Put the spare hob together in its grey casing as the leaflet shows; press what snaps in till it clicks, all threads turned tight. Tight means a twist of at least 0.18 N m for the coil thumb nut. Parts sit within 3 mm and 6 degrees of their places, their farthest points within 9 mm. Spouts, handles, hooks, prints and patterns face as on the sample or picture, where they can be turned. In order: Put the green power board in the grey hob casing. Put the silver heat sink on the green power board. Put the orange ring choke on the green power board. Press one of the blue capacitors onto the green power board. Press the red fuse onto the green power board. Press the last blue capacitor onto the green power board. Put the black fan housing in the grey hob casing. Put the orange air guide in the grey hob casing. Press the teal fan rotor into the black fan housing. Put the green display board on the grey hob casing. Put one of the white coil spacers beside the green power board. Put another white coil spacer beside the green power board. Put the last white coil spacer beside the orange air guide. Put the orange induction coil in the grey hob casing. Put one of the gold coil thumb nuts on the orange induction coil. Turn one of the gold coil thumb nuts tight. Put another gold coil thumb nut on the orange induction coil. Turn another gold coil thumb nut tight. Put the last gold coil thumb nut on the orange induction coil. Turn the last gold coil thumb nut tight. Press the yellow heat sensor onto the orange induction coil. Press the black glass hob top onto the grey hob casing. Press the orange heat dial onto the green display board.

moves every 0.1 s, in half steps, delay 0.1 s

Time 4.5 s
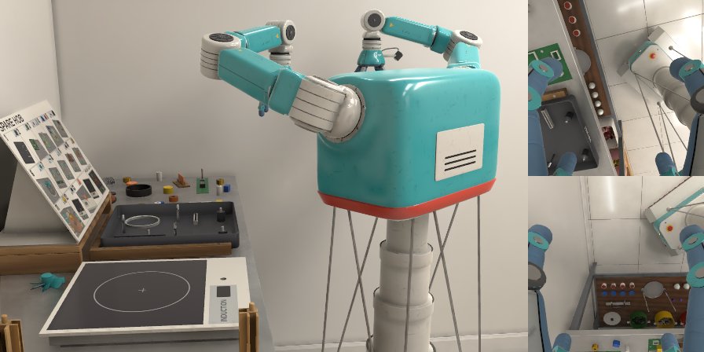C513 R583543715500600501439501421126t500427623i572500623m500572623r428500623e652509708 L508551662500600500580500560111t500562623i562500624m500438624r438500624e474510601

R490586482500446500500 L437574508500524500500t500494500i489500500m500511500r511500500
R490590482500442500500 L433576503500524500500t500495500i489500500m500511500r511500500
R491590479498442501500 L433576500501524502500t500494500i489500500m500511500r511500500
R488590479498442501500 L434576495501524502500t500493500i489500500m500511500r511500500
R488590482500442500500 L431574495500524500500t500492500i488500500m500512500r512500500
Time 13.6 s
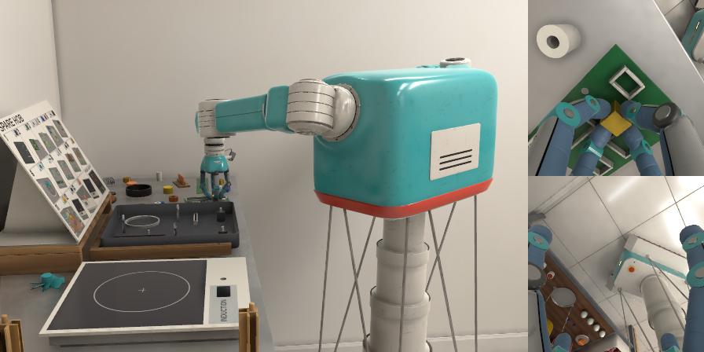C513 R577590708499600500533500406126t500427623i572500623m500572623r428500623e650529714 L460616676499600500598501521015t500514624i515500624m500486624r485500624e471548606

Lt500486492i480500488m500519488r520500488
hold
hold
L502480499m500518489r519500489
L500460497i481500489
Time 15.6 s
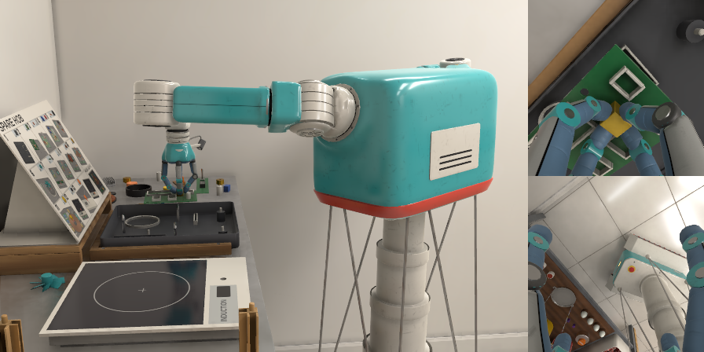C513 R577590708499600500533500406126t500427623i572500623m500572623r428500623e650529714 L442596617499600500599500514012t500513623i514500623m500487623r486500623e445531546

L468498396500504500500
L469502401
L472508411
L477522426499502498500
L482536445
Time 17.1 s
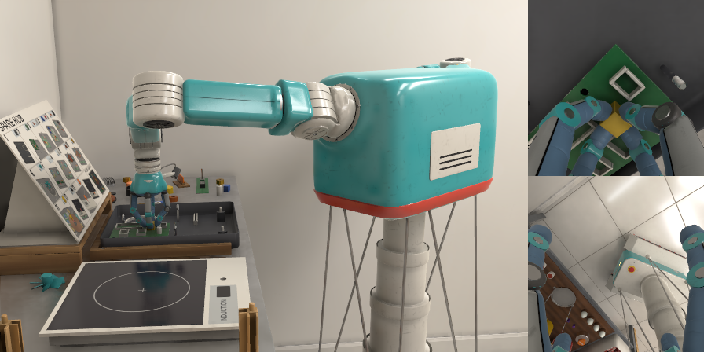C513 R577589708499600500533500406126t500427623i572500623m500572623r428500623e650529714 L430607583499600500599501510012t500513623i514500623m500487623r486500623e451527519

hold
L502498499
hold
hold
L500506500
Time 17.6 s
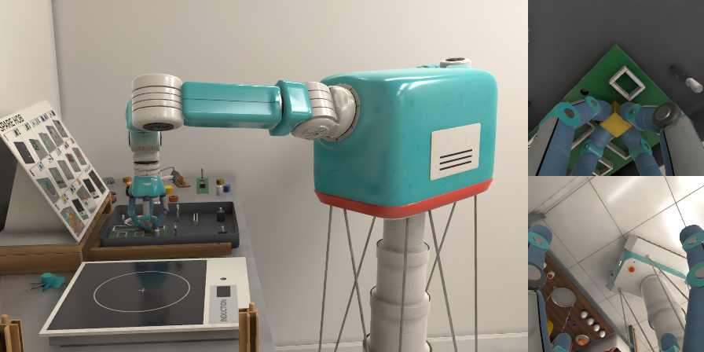C513 R577589708499600500533500406126t500427623i572500623m500572623r428500623e650529714 L428609583498600499599502511012t500513623i514500623m500487623r486500623e450529520

L500514500
L502518499500500497500
L500516500
L500510500500500500500
L502502499
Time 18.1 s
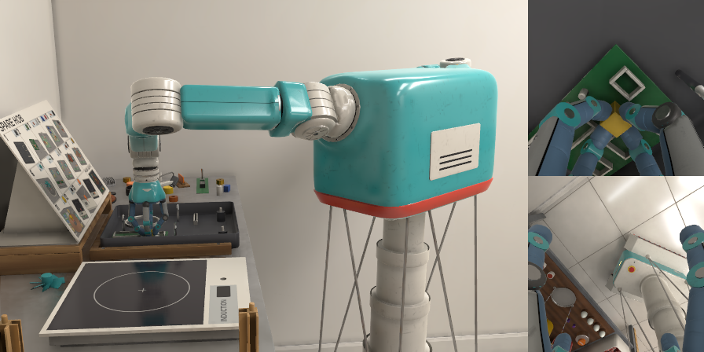C513 R577589708499600500533500406126t500427623i572500623m500572623r428500623e650529714 L428613583500600499599501511012t500513623i514500623m500487623r486500623e450531521

hold
Li481501490r519501489
Lt500490494i485501492m500514492r515501492
Lt500497499i495500498m500505498r505500498
L502500499t500501500i501500500m500499500r499500500
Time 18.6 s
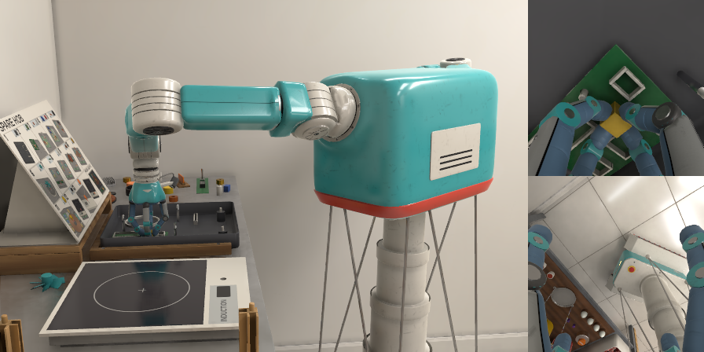C513 R577590708499600500533500406126t500427623i572500623m500572623r428500623e650529714 L428613584499600499599501511012t500513623i514500623m500487623r486500623e450531521

Lt500502500i502500500m500498500r498500500
Lt500503500i503500500m500497500r497500500
Lt500504500i504500500m500496500r496500500
Lt500507500i506500500m500494500r494500500
Lt500508500i504500500r496500500
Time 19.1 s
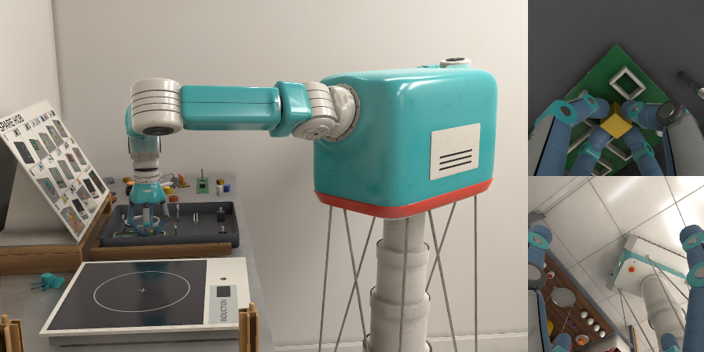C513 R577590708499600500533500406126t500427623i572500623m500572623r428500623e650529714 L428613584499600499599501511019t500516623i517500623m500483623r483500623e450531521

Lt500508501
Lt500508502m500497501
Lt500508503m500497501
Lt500509503m500497501
L502494499m500496501
L502482499t500509503
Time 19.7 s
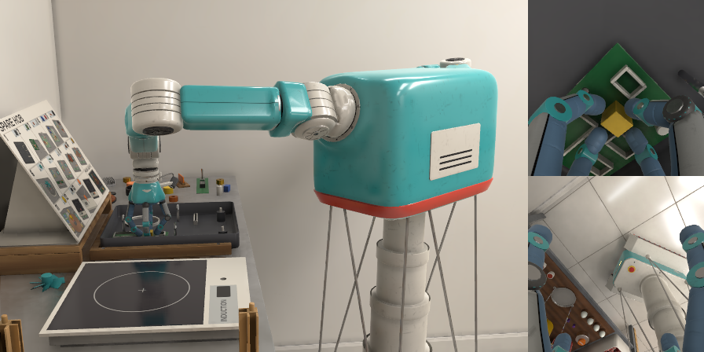C513 R577589708499600500533500406126t500427623i572500623m500572623r428500623e650529714 L428613583499600499599501511026t500519621i521500623m500480623r479500623e450531521

L502464499t500507503m500498501
L500442500t500498500m500501500
L500430500t500495499e508466491
L502438499500494500500t500495499
L502452499502488499500t500497499
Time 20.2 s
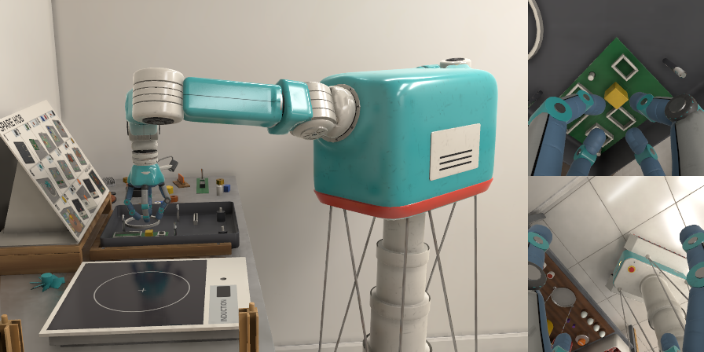C513 R577590708499600500533500406126t500427623i572500623m500572623r428500623e650529714 L428600584499600499599501512033t500524624i521500623m500478623r479500623e451526519

L499474498502490499500
hold
hold
hold
L502496499 B501500500
B506500493
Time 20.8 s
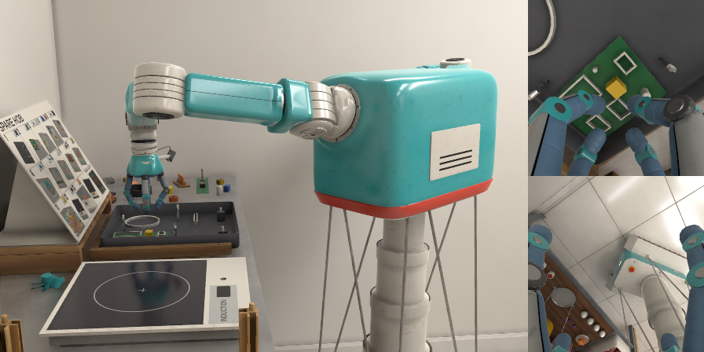C513 R577589708499600500533500406126t500427623i572500623m500572623r428500623e650529714 L428596583500600500599500517030t500522623i521500623m500478623r479500623e452523518

B515500481
B527499469
L498500507 B537499459
R500500503 B545499451
B553497442
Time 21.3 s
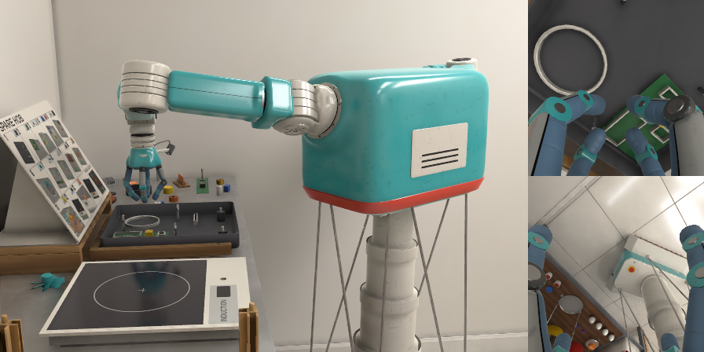C513 R583589716499600500523500403126t500427623i572500623m500572623r428500623e656529715 L422596608500600500600500507030t500522623i521500623m500478623r479500623e439523540

L500498503 B558495436
B559495434
B560493439
B558492449
B551491456
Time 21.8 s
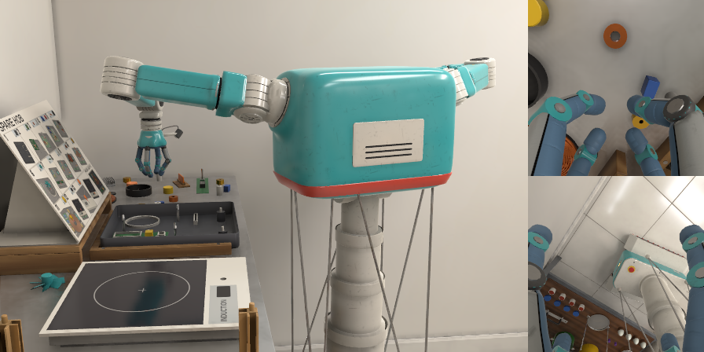C513 R601589736499600500495500400126t500427623i572500623m500572623r428500623e670529715 L416596677500600500598500479030t500522623i521500623m500478623r479500623e414523608

B544490465
R502496496 L500496494 B536488478
B526487490
R498498499 L499498496 B514486503
hold
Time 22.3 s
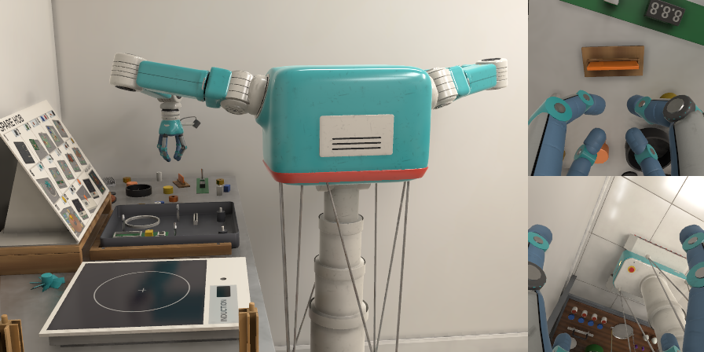C513 R615590749499600500476499403126t500427623i572500623m500572623r428500623e679529714 L422596727500600499592500461030t500522623i521500623m500478623r479500623e406523659

hold
hold
hold
hold
hold
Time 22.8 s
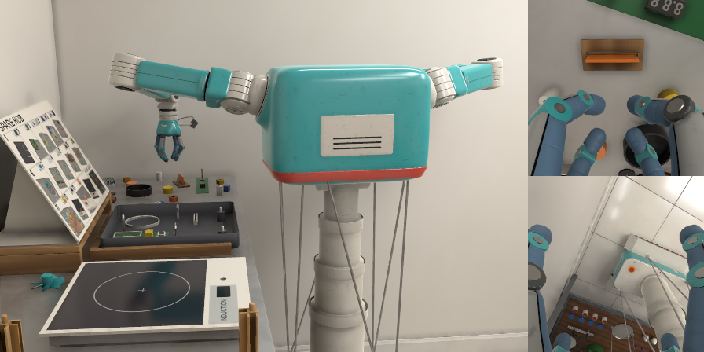C513 R612590752499600500479500402126t500427623i572500623m500572623r428500623e677529720 L420596723500600500593500463030t500522623i521500623m500478623r479500623e406523655

L479498499t500502500i503500500m500498500r497500500 B500500500
L457500502t500511500i511500500m500489500r489500500
L430502506t500514500i514500500m500486500r486500500
L411502506500498500500i512500500r488500500
L403502505
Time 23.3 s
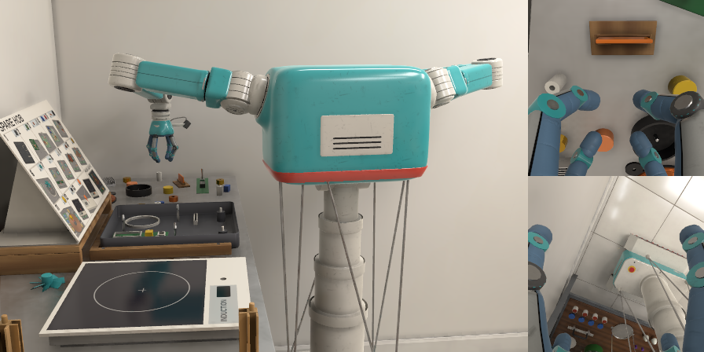C513 R612590752499600500479500402126t500427623i572500623m500572623r428500623e677529720 L411597724500600500593500464047t500531623i529500623m500470623r471500623e406523655

L403504507
L402506509500498500500
L402504509
L404502508
L411502506
